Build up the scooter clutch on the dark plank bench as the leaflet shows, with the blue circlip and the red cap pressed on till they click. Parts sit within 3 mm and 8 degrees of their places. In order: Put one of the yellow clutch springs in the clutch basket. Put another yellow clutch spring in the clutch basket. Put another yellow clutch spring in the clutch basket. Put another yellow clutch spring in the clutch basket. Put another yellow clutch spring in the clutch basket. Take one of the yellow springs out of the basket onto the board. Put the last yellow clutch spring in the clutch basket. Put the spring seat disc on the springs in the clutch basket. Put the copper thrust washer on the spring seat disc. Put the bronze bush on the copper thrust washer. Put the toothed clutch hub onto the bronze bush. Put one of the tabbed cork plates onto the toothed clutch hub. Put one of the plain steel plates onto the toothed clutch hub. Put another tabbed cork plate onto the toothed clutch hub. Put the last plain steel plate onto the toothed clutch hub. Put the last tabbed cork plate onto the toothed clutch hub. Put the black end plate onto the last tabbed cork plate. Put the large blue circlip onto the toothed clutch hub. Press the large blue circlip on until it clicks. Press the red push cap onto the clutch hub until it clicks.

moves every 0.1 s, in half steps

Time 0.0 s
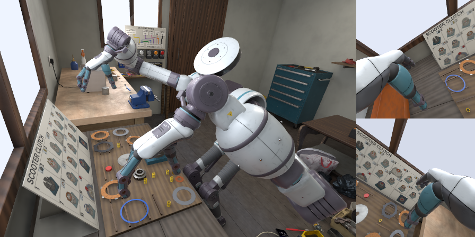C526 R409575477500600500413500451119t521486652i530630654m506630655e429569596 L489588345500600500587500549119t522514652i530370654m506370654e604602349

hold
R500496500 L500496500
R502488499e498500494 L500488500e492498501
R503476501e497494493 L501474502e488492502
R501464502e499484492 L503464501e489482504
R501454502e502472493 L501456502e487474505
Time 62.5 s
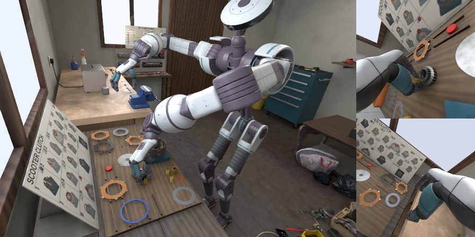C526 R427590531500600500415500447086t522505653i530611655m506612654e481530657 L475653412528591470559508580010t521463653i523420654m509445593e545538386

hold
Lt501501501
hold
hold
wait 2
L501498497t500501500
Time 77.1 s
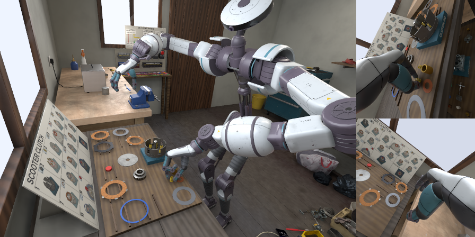C526 R427590531500600500415500447086t522505653i530611655m506612654e481530657 L504651416481591464596508472001t521457653i524426654m509446591e617549361

Lm500500496
Li501506499m500500496
Lm500500496
Lm500500496
Lm500500496
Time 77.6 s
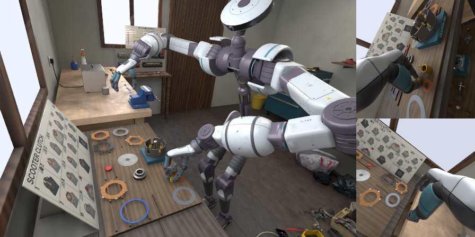C526 R427590531500600500415500447086t522505653i530611655m506612654e481530657 L504651416481591464596508472000t522457653i524427655m509446584e617549361

L500498500
L500486500m500500496
L500470500
L496454506
L490444519500498500500m500499498e487470499
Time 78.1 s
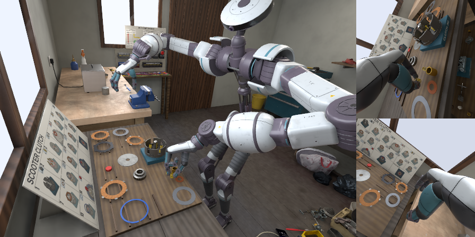C526 R428590531500600500415500447086t522505653i530611655m506612654e481530657 L504645417481591464596509472000t522457653i524427655m509446580e618547360

L473442542500490500500
L458448565500484500500
L449454581499482498500e377498514
L446456584497480499500e363496522
L445454587498480501500e359494529
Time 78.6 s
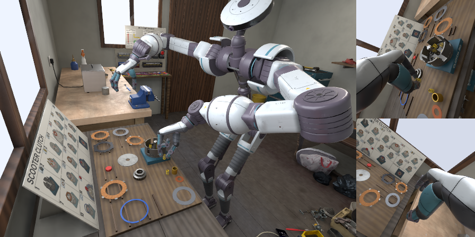C526 R427590531500600500415500447086t522505653i530611655m506612654e481530657 L493632434487591461599508486001t522457653i524427655m509445579e596544363

L447456586498480501500e360494537
L447458586498480501500e360498548
L448470584498480501500e365504557
L462510563500486500500e402522547
L477546536e444536532
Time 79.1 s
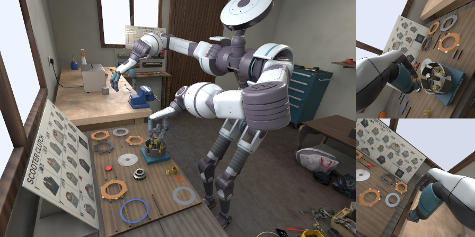C526 R427590531500600500415500447086t522505653i530611655m506612654e481530657 L482627453493591460600508501001t522457653i524427655m509445579e564545374

L493556511e477538517
L500542500
L501520497
hold
hold
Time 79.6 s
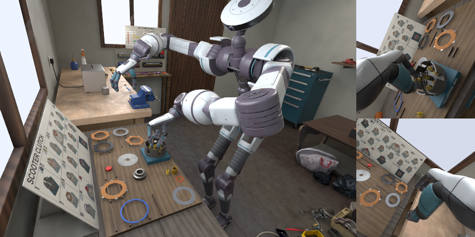C526 R428590531500600500415500447086t522505653i530611655m506612654e481530657 L481635453492591460600509501001t522457653i524427655m509445579e561551376

hold
hold
hold
hold
hold
hold
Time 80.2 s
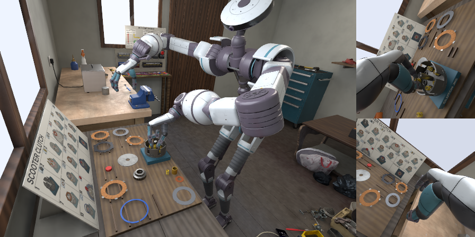C526 R427590531500600500415500447086t522505653i530611655m506612654e481530657 L481635453492591460600509501001t522457653i524427655m509445579e561551376

L499512496t502492498i501509497
L498524490t502490497i501510496
L498528490t502489497i502511496
L500522494
Li501509497
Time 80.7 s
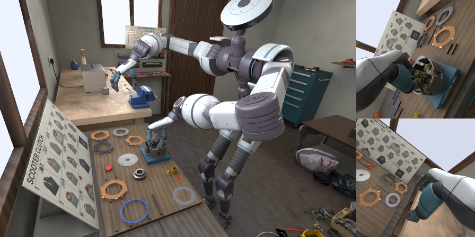C526 R427590531500600500415500447086t522505653i530611655m506612654e481530657 L481639452492591460600509501000t521457653i525428654m509445579e562554376

L501506502
hold
hold
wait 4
L500504500
L500506500
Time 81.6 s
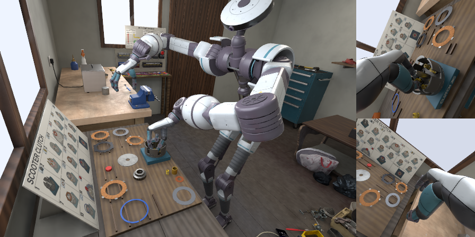C526 R427590531500600500415500447086t522505653i530611655m506612654e481530657 L481640452492591460600509501000t521457653i524428654m509445579e562554376

L500508500e493498505
L500506500e493496505
L500506500e498500501
hold
L500504500
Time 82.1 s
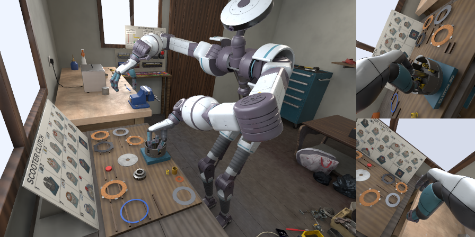C526 R427590531500600500415500447086t522505653i530611655m506612654e481530657 L481642452492591460600509501000t521457653i524428654m509445579e561555376

hold
L500502500
hold
hold
L499500498
L497500497t502491498i501507498
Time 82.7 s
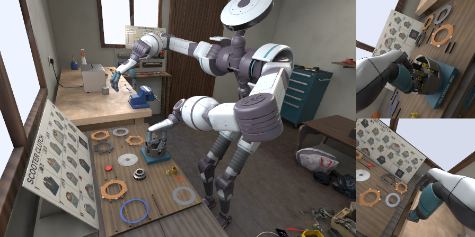C526 R427590531500600500415500447086t522505653i530611655m506612654e481530657 L481642452492591460600509501000t521457653i524428654m509445579e561555376

Lt501497499i500502499
Lt500501500i500499500
hold
Lt500501500
Li500499500
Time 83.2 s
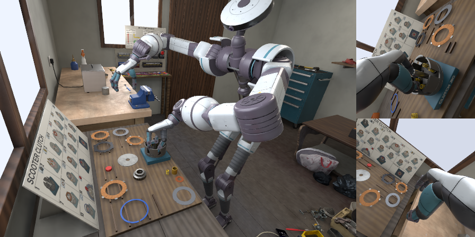C526 R427590531500600500415500447086t522505653i530611655m506612654e481530657 L480642452492591460600509501003t521459653i524427654m509445579e561555376

hold
hold
hold
hold
Li500501500m500500501
L500490500
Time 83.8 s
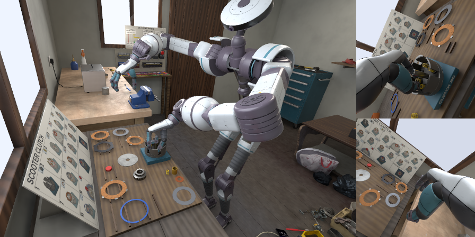C526 R427590531500600500415500447086t522505653i530611655m506612654e481530657 L480642452492591460600509501003t521459653i524426654m509445579e561555376

L500468500
L505446496498502501500e509464490
L510434488500506500500e525450482
L518444478499514498500t500503500i499498500
L525468469499526498500t500504500i499497500
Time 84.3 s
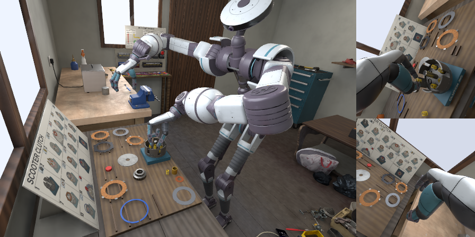C526 R427590531500600500415500447086t522505653i530611655m506612654e481530657 L482631450491591460600509498003t521459653i524426654m509445579e567546372

L532494460500534500500m500501502
L536506454502538499500i500497500m500501506
L537510452502538499500t501501500i500497500m500501505e614472462
L537510452502540499500m500502506
L538510454502540499500t500501500m499500507
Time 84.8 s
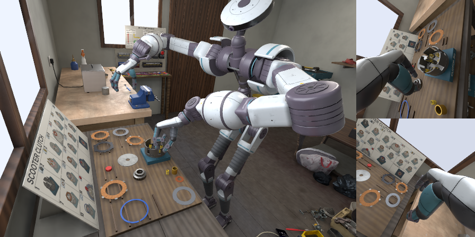C526 R428590531500600500415500447086t522505653i530611655m506612654e481530657 L490630439478591464593509465008t521463653i524421654m509447585e592540363

L537512452501538497500
L536512454502536499500m500498504
L533510456502534499500m500499503
L527510464502528499500e561478496
L518506474502520499500e539488500
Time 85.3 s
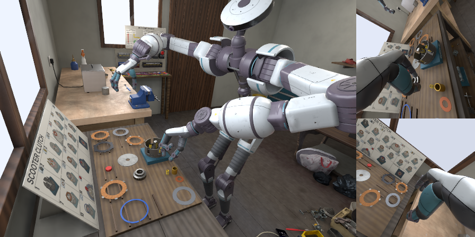C526 R428590531500600500415500447086t522505653i530611655m506612654e481530657 L498633428468591472578508438010t521463653i524421654m508446593e614534360

L510504486501512497500e522496500
Le508496499
hold
hold
hold
